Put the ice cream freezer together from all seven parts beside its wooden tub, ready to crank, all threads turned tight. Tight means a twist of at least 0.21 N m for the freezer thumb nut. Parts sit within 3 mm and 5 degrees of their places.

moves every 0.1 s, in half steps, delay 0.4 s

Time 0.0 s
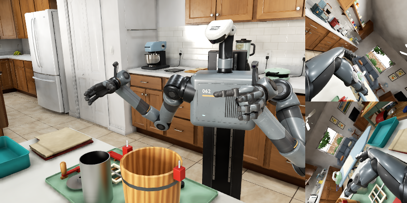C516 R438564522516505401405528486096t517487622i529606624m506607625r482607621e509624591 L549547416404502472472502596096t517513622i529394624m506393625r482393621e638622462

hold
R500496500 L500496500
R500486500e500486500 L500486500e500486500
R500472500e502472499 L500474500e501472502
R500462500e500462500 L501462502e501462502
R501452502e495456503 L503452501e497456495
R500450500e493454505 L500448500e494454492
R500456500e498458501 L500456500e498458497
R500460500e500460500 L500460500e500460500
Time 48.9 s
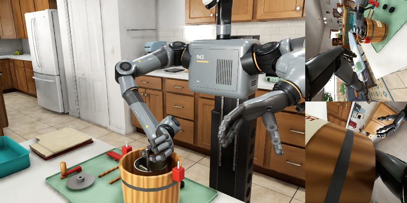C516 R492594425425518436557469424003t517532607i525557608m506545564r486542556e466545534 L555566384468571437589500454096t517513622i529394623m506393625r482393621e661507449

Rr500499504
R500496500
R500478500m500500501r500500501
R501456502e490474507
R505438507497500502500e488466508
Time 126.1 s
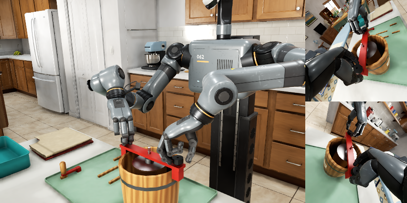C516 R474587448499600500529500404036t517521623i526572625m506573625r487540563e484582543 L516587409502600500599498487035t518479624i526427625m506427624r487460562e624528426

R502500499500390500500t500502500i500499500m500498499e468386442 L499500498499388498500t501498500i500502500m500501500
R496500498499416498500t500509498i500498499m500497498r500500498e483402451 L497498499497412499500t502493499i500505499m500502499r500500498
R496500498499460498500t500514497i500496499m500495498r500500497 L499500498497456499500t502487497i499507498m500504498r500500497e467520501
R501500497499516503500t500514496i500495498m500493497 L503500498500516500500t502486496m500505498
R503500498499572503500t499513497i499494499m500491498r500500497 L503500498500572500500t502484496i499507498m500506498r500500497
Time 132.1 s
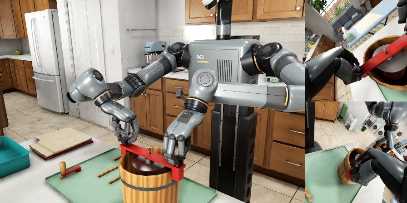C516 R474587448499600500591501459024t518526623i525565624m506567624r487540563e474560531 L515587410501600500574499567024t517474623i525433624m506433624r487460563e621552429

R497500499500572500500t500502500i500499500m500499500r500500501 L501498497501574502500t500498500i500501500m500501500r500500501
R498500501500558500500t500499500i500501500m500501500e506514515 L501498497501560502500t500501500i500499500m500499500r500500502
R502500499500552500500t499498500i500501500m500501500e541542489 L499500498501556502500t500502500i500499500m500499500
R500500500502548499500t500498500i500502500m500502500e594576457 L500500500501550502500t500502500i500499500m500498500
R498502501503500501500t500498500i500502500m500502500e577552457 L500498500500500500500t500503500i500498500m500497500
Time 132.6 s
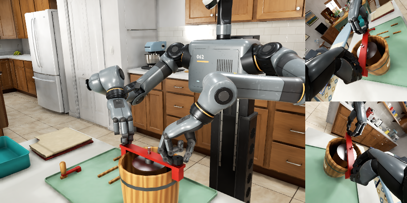C516 R474587448500600500523500403024t518527623i525566624m506568624r487540559e473574550 L515587410501600500598499482024t517473624i525432625m506432624r487460560e624545428

R501502502503436501500t500496500i500505500m500504500r500500502e514500471 L502498499501436497500t500504500i500496500m500496500r500500502
R502500503501404502500r500500504 L501500502502406499500t500504500r500500503
R499500503500402500500r500500505 L498500504500402500500r500500504e544518511
R498500501499400498500t499506500i500496500m500495500r500500505 L498500504500402500500t500494500i499507499m500504500r500500504e515568521
R499500498500394500500r500500503 L498502501500394500500t500494500m500505500e488584525
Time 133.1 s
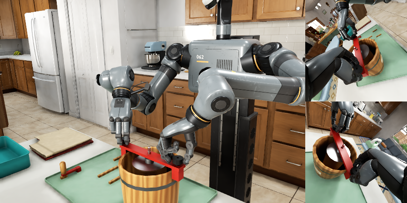C516 R474587448500600500501500400030t518524624i526569624m506571625r487540560e486585546 L515587409501600500592499461031t517477624i526429625m506429625r487460561e617546427

R502500496500388500500m500495500e473416436 L501502497499386498500t500494500i499507500m500505500
R503500498500386500500t500501500e469392437 L499500498499384498500t500499500i500501500m500502500
R500500500500400500500t500507498i500499500m500498499r500500499e478392443 L499500498499398498500t501494498i500502499m500501499r500500499
R494498499500444500500t500513497i500496499m500496498r500500497 L501500497499442498500t501488497i500505498m500503498r500500497
R499500498500498500500t500516496i500495499m500495498 L502500499500496500500t502484496i500506498m500505498
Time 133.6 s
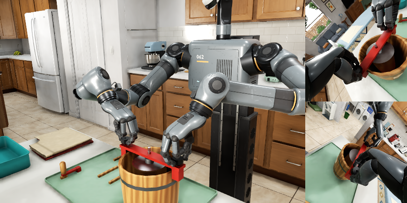C516 R474587448500600500584500446028t517524624i525568624m506569625r487540567e480573535 L515587410501600501584499553027t517475624i525432625m506431625r487460567e625556431

R503500498498558501500t500513497i500495499m500493498r500500497 L502498499500556500500r500500497
R503500498499598503500t500513497i500495499m500492498r500500497 L503498498500598500500i499506499r500500497
R503500498500612500500r500500497 L502498496499612503500r500500497
R501500497500612500500m500492497r500500497e496562585 L502498496499612503500t501487497i499508499r500500497
R501500497500608500500r500500497e507556570 L501498497499610503500i499509498r500500497
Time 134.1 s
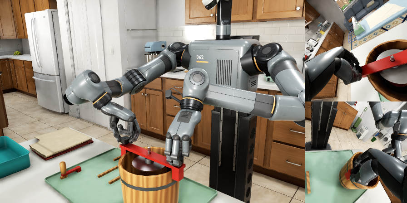C516 R473587448500600500600500490024t518527623i525566624m506568624r487540564e475554525 L515587410500600500549500587024t516474623i525433624m506434623r487460564e615561432

R499500498499602498500t500510497i500496499m500494498 L499498496501604502500t500490498i499507498m500504499
R499498498497586499500t500504499i500499499m500498499r500500501e509528538 L501498497502586503500t500497499i500503499m500502499r500500501
R497498499498564501500t500499500i500501500m500501500 L499498498502566503500t500501500i500500499m500500499
R499498498500554500500t500499500i500501500m500501500e524528500 L499498498501556502500t500502500i500499500m500499500
R502500499501550502500t500499500i500502500m500502500e578568466 L500498500499554503500t500502500i500499500m500498500
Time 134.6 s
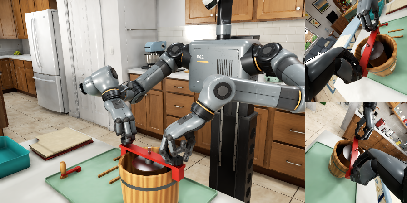C516 R474587448500600501543501410023t518527624i525566624m506568624r487540559e472571546 L515587410501600500600499504023t518472623i526431625m506433624r487460559e625554430

R501500502501514502500t500498500i500502500m500502500e588564455 L501498502500516500500t500502500i500498500m500498500
R502502503502452499500t500495500i500504500m500504500r500500501 L502498499501450497500t500504500i500497500m500496500
R501502502503406501500i500504500r500500503e485474471 L500500500501406497500e558516511
R498500501500394500500t499497500r500500504 L499500503500394500500m500498500r500500501e547538519
R500500500499394498500t499506500i500497501m500495500r500500505 L497500502498394501500t499495500i500504500m500503501r500500506
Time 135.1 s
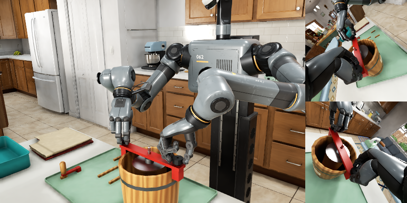C516 R474587448500600499489499401028t518525624i525569624m506570625r487540561e481582548 L515587409500600500586500449028t518475624i526429625m506431624r487460561e615551429

R500500500500392500500t499506500m500495500 L498500501500392500500i500505500
R502500499498390501500t500506500i500496500m500495500 L498500501500392500500i500505500m500504501
R502500499497388499500t500501500m500499500e467396441 L498500501499388498500t500501500i500505500m500505500
R499500498500398500500t500507498i500497499m500498499r500500499e473386443 L497500502499396498500t501497499i500502499m500501499
R493500497500440500500t499514497i500495499m500496499r500500497 L496500501499436498500t502490498i500503499m500502499r500500498
